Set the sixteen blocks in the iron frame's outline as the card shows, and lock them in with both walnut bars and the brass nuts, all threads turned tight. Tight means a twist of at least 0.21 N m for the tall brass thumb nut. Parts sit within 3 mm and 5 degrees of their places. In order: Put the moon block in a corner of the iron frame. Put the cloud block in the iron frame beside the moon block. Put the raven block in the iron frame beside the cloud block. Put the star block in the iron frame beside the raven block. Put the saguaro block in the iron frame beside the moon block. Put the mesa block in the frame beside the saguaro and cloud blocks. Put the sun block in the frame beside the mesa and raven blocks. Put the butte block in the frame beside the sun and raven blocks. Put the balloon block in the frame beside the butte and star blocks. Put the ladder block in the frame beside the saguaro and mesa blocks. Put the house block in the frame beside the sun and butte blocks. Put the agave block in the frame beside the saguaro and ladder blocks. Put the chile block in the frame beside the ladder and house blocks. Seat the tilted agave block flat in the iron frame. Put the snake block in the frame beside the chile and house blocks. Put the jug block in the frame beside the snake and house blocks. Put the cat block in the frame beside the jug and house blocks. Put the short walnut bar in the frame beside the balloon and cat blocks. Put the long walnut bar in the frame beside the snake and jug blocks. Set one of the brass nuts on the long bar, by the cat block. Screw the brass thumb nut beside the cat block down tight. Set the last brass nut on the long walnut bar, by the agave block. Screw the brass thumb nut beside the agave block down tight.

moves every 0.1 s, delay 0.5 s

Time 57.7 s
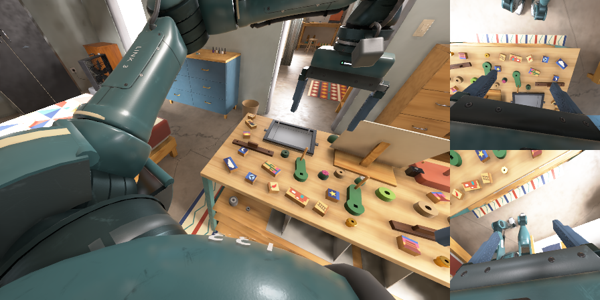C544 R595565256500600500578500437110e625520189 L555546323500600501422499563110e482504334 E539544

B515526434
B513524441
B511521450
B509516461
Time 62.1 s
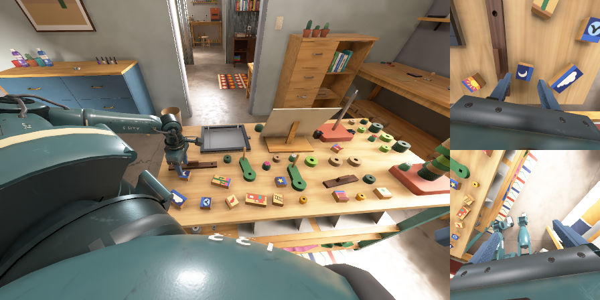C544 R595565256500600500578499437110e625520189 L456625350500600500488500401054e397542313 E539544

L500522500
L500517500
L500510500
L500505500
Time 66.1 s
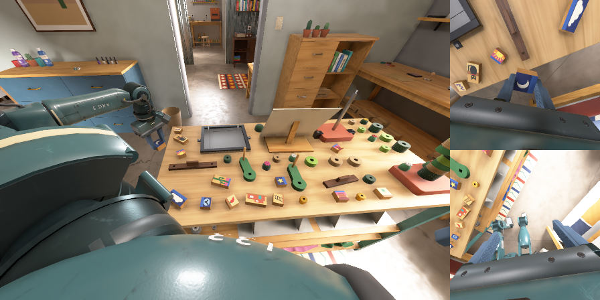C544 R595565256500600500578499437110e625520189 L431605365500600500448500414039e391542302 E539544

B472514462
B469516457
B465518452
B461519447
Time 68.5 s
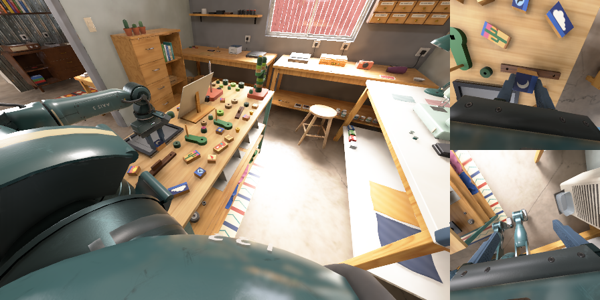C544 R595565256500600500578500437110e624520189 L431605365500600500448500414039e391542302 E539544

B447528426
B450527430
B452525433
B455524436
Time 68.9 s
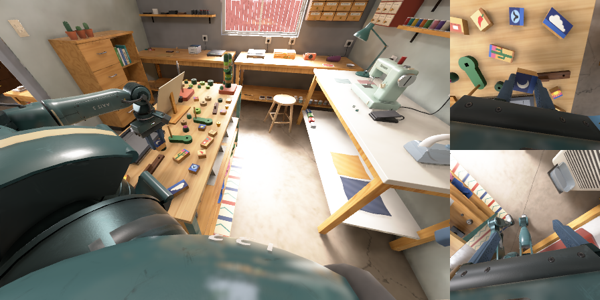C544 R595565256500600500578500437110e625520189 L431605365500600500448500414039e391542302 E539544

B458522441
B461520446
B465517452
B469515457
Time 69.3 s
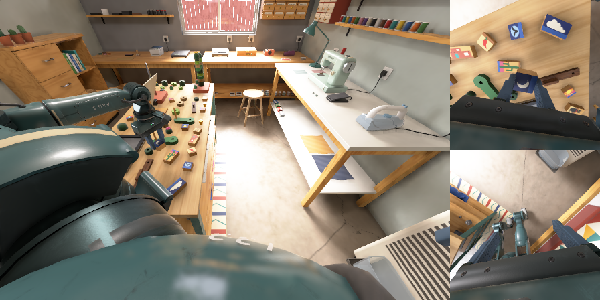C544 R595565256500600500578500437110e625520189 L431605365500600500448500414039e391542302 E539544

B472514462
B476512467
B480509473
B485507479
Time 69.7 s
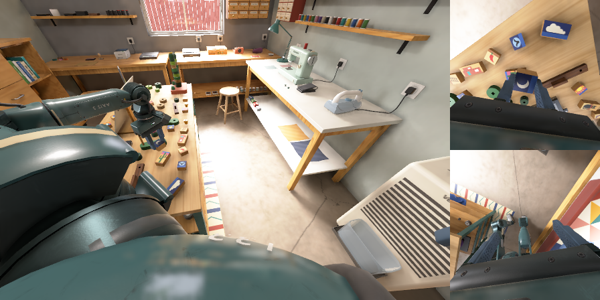C544 R595565256500600500578500437110e625520189 L431605365500600500448500414039e391542302 E539544

B489505485
B494503491
hold
hold
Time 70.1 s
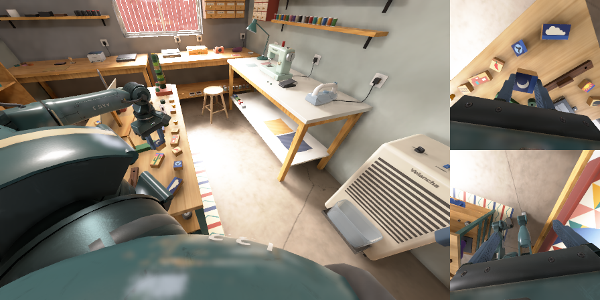C544 R595565256500600500578499437110e625520189 L431605365500600500448500414039e391542302 E539544

hold
hold
hold
B497502499
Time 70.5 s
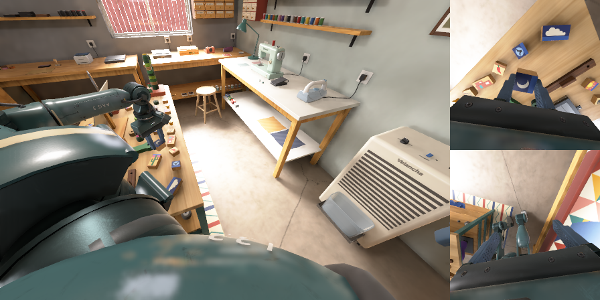C544 R595565256500600500578499437110e625520189 L431605365500600500448500414039e391542302 E539544

B492506496
B483511493
B475517490
B468522487
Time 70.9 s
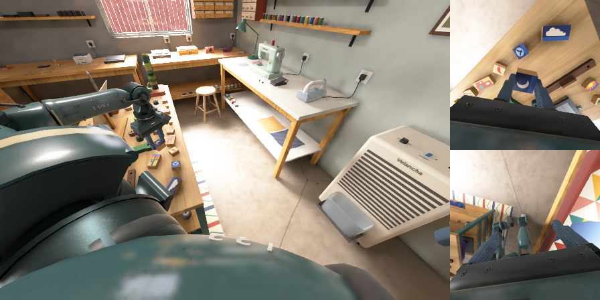C544 R595565256500600500578499437110e625520189 L431605365500600500448500414039e391542302 E539544

B462526484
B456530482
B451534480
B448536478
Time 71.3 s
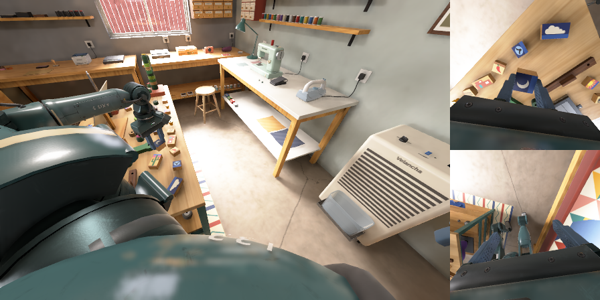C544 R595565256500600499578500437110e624520189 L431605365500600500448500414039e390542301 E539544

B446538477
B445538477
B445539477
B446538478
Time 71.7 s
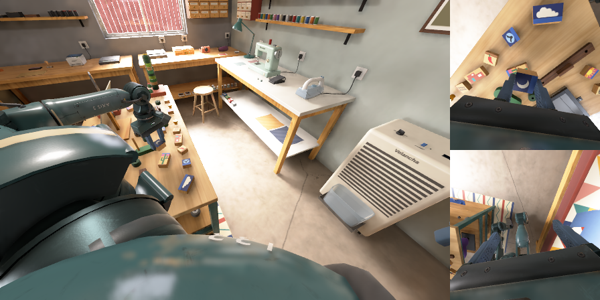C544 R595565256500600499578500437110e624520189 L431605365500600500448500414039e390542302 E539544

B449536479
B452533480
B457530482
B462526484
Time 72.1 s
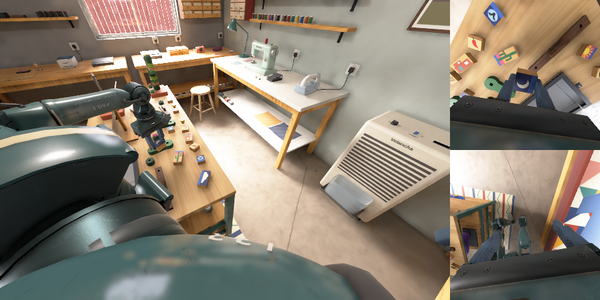C544 R595565256500600500578500437110e624520189 L431605365500600500448500414039e391542302 E539544

B468522486
B475517489
B483512493
B491506497
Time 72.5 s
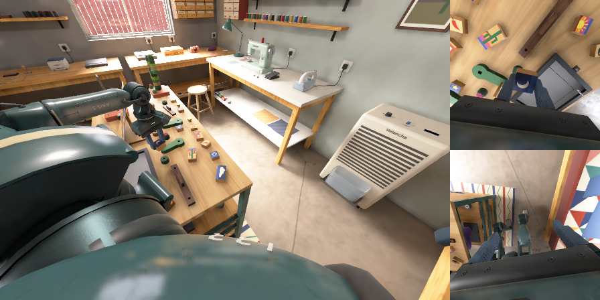C544 R595565256500600500578499437110e625520189 L431605365500600500448500414039e391542302 E539544

hold
hold
hold
hold
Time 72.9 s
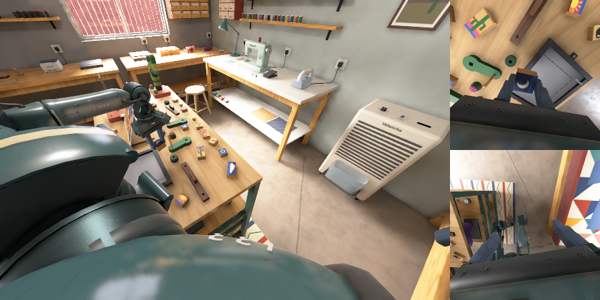C544 R595564256501600500578499437110e625520189 L431605365500600500448500414039e391542302 E540544

hold
L495504504500503500500
L488509509500506500500
L476517516500511500500
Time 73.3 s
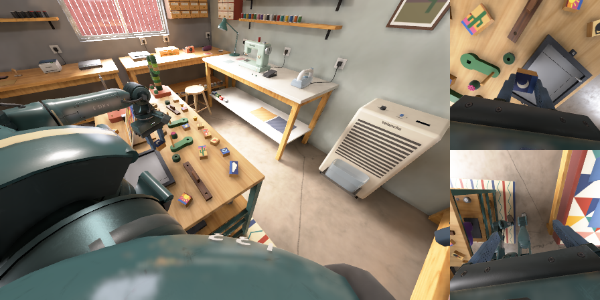C544 R595565256500600500578499437110e625520189 L431605365500600500448500414039e391542302 E539544

L466524522500516500500
L460530526501520500500
L459532527501520500500
L467527522501516501500
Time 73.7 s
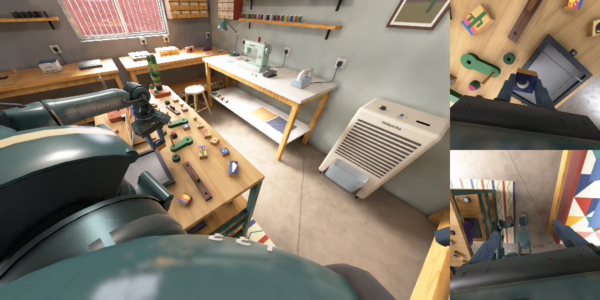C544 R595565256500600500578499437110e625520189 L431605365500600500448500415039e391542302 E539544

L478521516501512501500
L489513508
L496507503500502500500
L499503500
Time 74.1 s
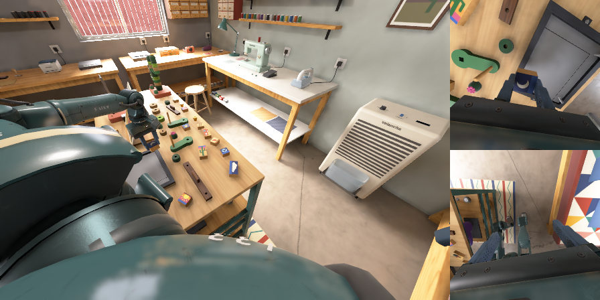C544 R595565256500600500578499437110e625520189 L420613372501600499433500426039e393541305 E539544

hold
hold
hold
hold
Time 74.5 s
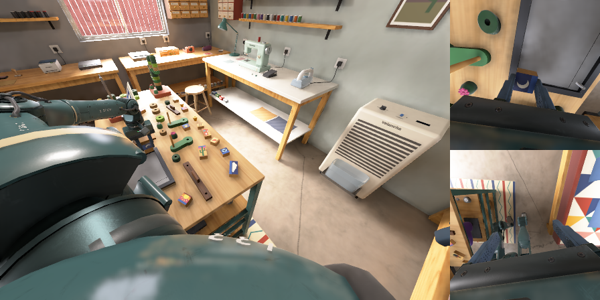C544 R595565256500600500578499437110e625520189 L407624380500600500418500442039e396541312 E539544

L501503499
L501507497
L500513498
L500517500
L500517501
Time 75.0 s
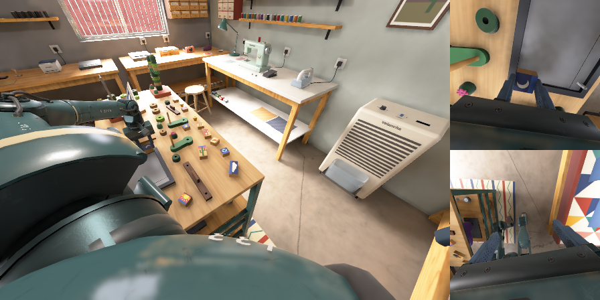C544 R595565256500600500578499437110e625520189 L407625381500600500418500442039e397541312 E539544

L500513501
L500508503
L502505506
hold
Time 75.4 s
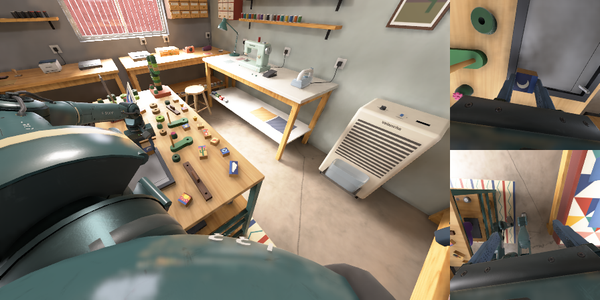C544 R595565256500600500578499437110e625520189 L407629380500600500418500442039e397541313 E539544

hold
hold
L501500501501501500510
L501499501500501500505
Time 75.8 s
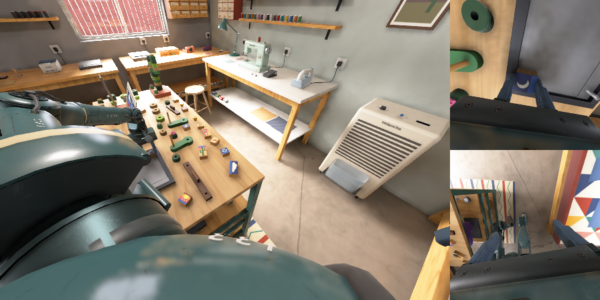C544 R595565256500600500578499437110e625520189 L407634381500600500418500442039e400541316 E539544

L500495500
L499491499
L499485499500499500500
L500480499
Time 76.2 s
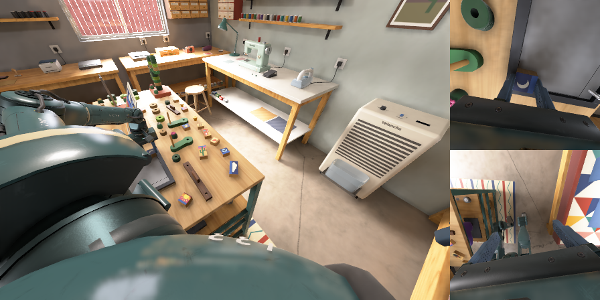C544 R595565256500600500578499437110e625520189 L407635381500600500418500442039e401541317 E539544

L503479499500498500500
L507482496500495500510
L517487490500487500500
L529491483500478500500e493503488
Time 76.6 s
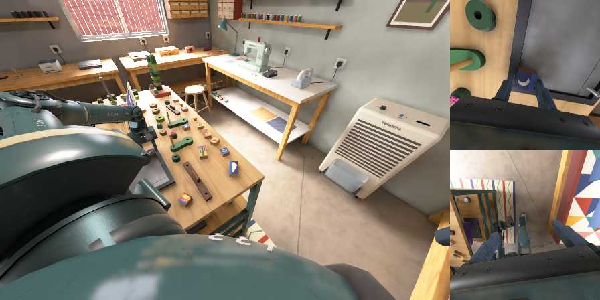C544 R595565256500600500578499437110e625520189 L407633382500600500418500443044e400541316 E539544

L542495476499468500500e493503489
L551497473499462500500e496502493
L557499474499458500500
L559500479500457500500
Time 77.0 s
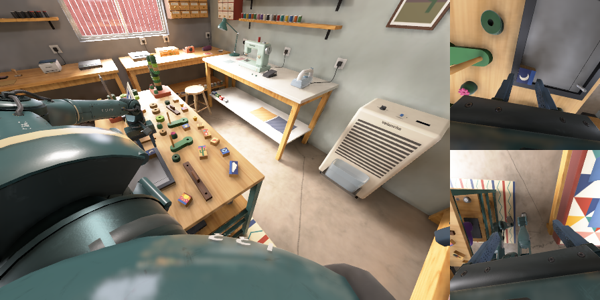C544 R595565256500600500578499437110e625520189 L409624380500600500422500438048e397541312 E539544

L562501485500456500500
L564500489500456499500
L564500492499456499500
L564500493499456500500
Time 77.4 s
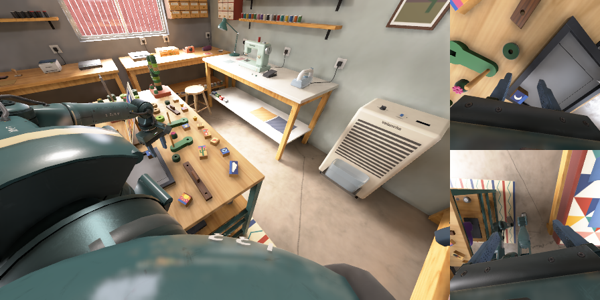C544 R595565256500600499578499437110e625520189 L428622371499600500459500409054e394541308 E539544

L565500493500456500500
L564500493500456500500e542498534
L565500494500456500500e547496532
L563500495500456500500e550499528
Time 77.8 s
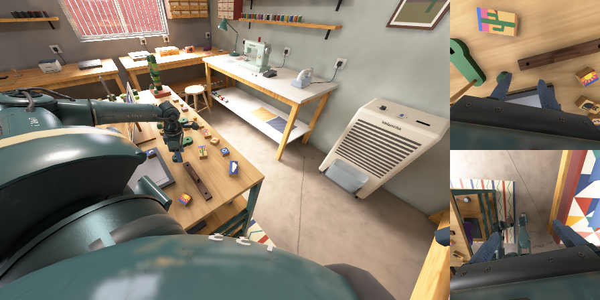C544 R595565256500600500578499437110e625520189 L455622365500600500520500402054e400541317 E539544

L560501494500459500500e549501523
L553502494500463500500e547502518
L540504496500473499500
L526506498500482499500
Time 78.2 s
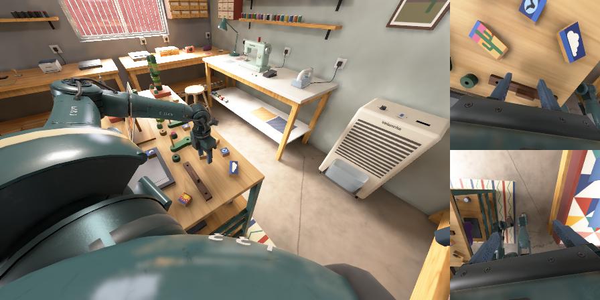C544 R595565256500600500578499437110e625520189 L479622362500600500569500428054e416540332 E539544

L512506499500490500500
L504505499
hold
hold
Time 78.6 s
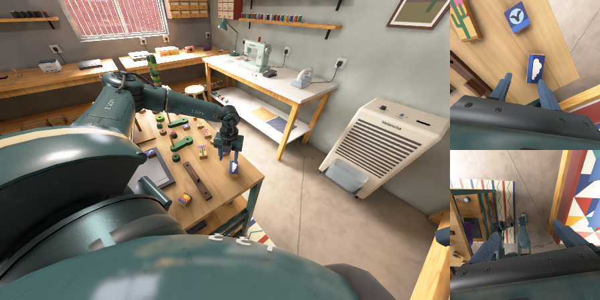C544 R595564256500600499578499437110e624520189 L506622360499600500599501484054e437540342 E539544

hold
L498507503
L497515505500500499500
L498521503
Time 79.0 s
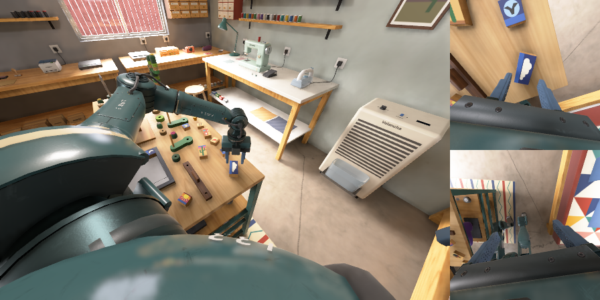C544 R595564256500600500578499437110e624520189 L512624359500600500600500496054e444541344 E539544

L499523501
L500521500
L500517500
L500510500
L500505500
